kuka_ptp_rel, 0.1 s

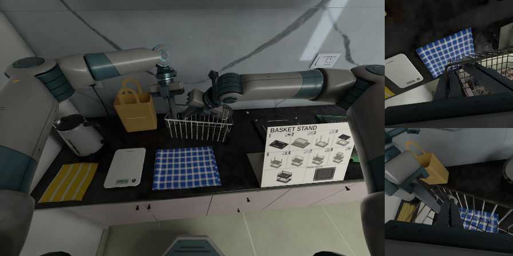R joints 94 32 -95 120 62 -53 97, 611 27 1127, 42 52 -74, 15 -84 -51, 3. L joints 95 24 -95 84 117 -92 52, 587 81 1106, -36 -13 -92, -9 -98 18, 5. Torso joints 805. Base. Head 0 46. Camera 138 -1 1531, 69 0 -72, 0 -100 0

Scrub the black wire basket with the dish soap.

R: PTP_REL {A1 0.89, A2 1.11, A3 0.61, A4 0.81, A5 4.19, A6 0.51, A7 -0.64}
R: GRIP(0.0)
L: PTP_REL {A1 0.08, A2 1.15, A3 0.14, A4 2.79, A5 -1.70, A6 2.16, A7 1.21}
L: GRIP(0.0)
